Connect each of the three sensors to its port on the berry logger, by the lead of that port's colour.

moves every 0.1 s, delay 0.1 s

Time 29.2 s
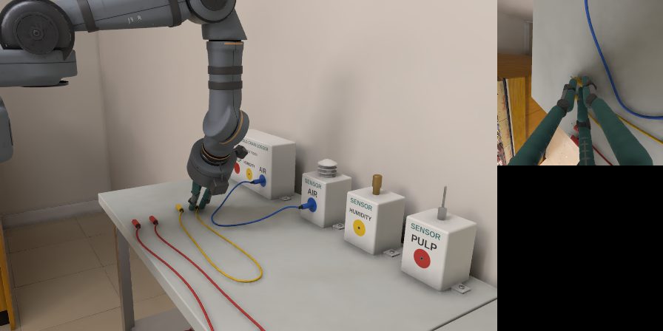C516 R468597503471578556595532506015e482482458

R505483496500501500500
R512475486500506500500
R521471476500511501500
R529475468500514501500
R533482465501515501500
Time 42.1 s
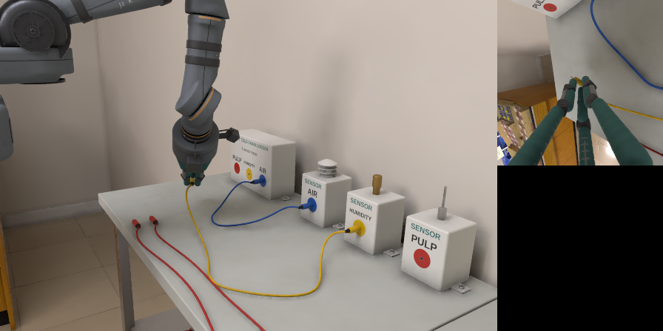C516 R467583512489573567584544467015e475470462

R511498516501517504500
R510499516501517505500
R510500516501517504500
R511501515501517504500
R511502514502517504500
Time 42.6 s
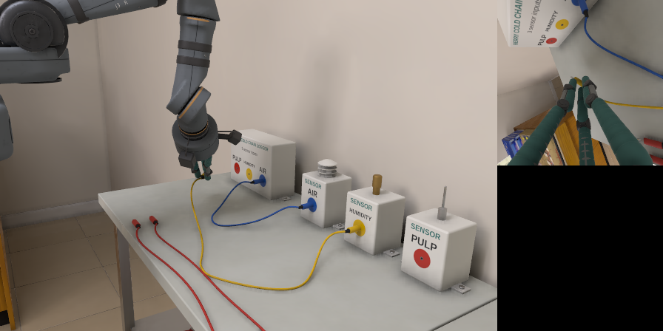C516 R472582520503572570567550445015e470471469

R510503513502517504500
R510504512501516505500
R510504513501516505500
R510504513501517504500
R510504512501517504500
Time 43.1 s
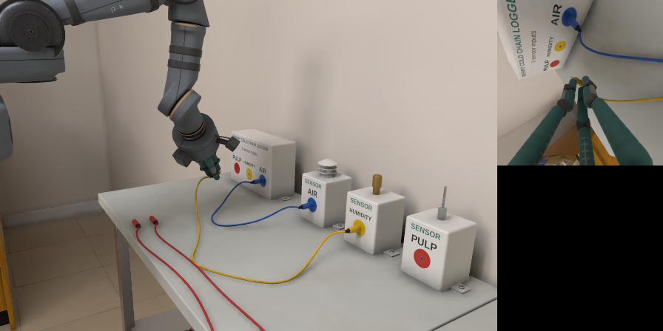C516 R478585528521571567539557428015e464473478

R510505511501517505500
R510506510502517505500
R511506509501516504500
R512505509501515503500
R511505508501512503500
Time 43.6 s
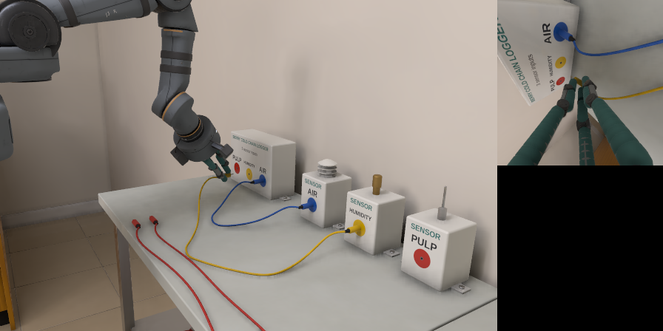C516 R484588534534572561510561422015e457476487

R510504507500508502500
R509502505
R505500503500501500500
R502499501
hold
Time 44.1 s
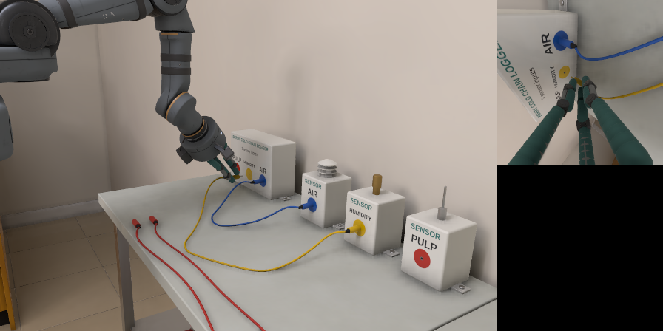C516 R488589536538572558503562421015e456477489

hold
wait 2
R503499500
R507498501
R508498501500500501500
R508499502
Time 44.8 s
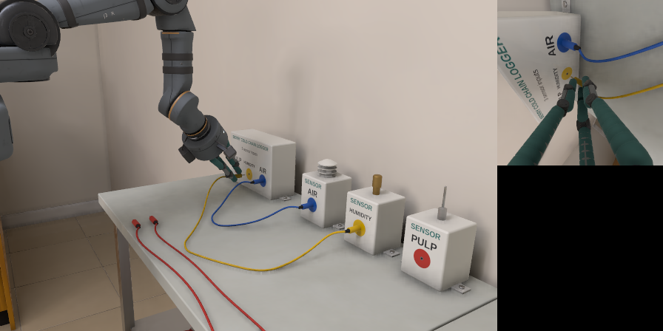C516 R490588537537572558502562421015e457476488

R507499503
R504500502
R504500502
R503500502500501500500
R502500501
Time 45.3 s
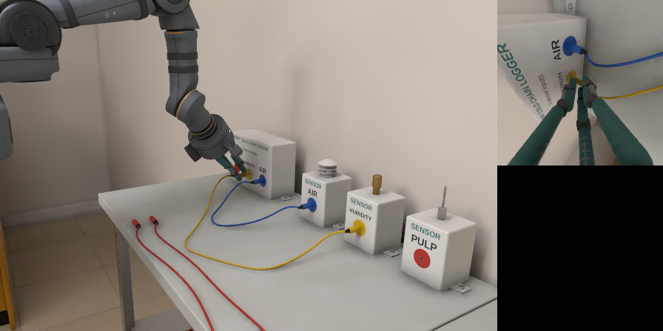C516 R492588538537573558502562421015e457477488

hold
hold
R505499503
R509499505
R512498506501501498500
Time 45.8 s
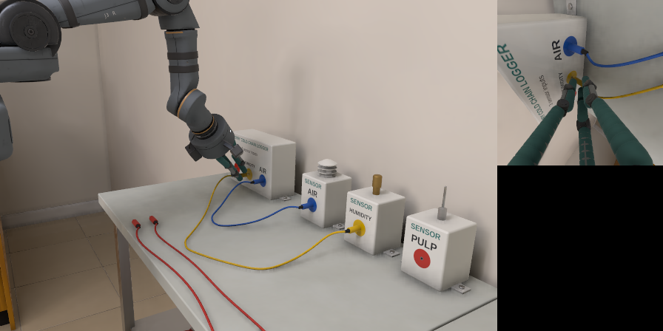C516 R493588539537573557502561421015e457477488

R514497506503502497500
R517496507503503497500
R519496507503503497500
R518497507503503497500
R517496506
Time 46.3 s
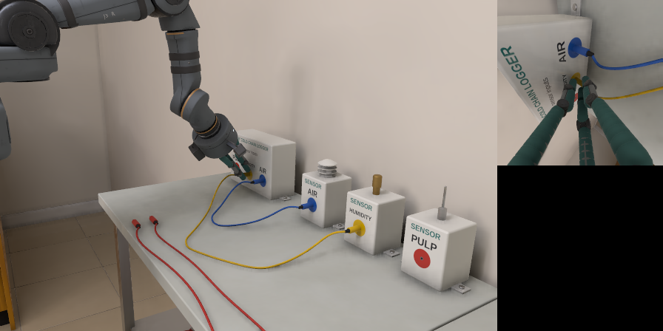C516 R495588540538572558502562421015e458478488

R517496506
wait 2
R513497505502502498500
R508498503501501499500
R504499501501500499500
R501500500500500499500
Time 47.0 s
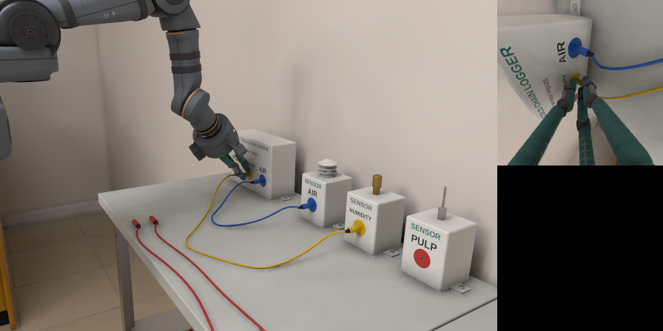C516 R495588540537573558502561421015e458477487

R499500499500500500500
R498501499
hold
R498501499499499501500
hold
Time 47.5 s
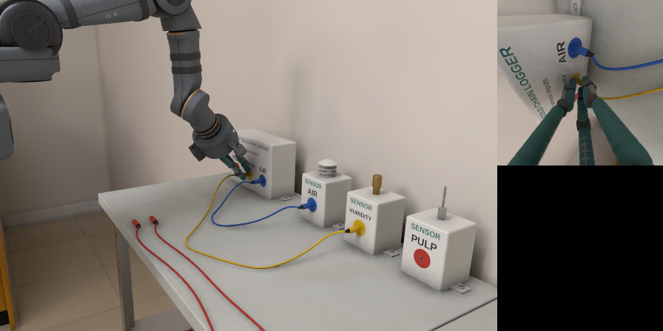C516 R495588540537573558502562421015e458477487

hold
R498501499499500500510
R497501499499500500507
hold
hold
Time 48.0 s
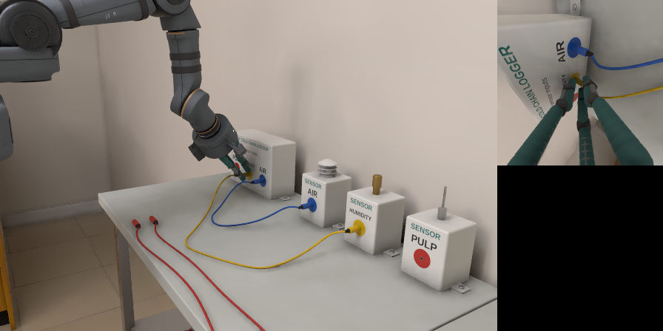C516 R494588540537573557502561421022e457477488

R500499499
R497494495500499500500
R493490489500496499500
R490488483500491498500
R489488479499486497500
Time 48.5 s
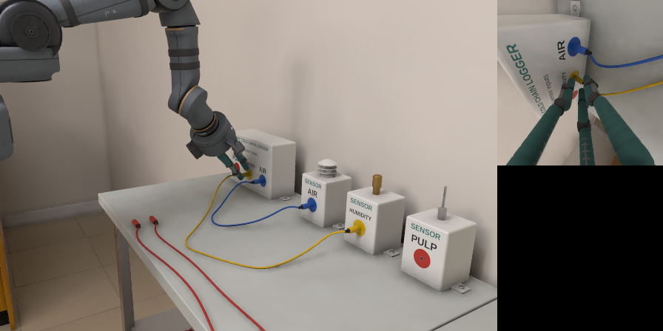C516 R492584535535573560509561421022e459473484

R488491476499483496500
R487493476499482495500
R486494475499482495500
R486495474499482496500
R486497473500482496500
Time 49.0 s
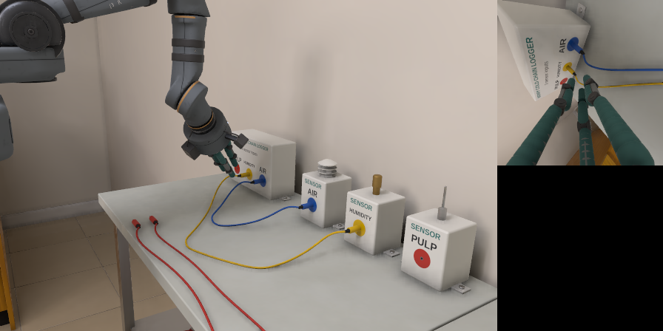C516 R485580521520572567539557427022e468468470

R487498472500482496500
R486499472499482496500
R486498471499481495500
R485499470499482495500
R485500469499482496500
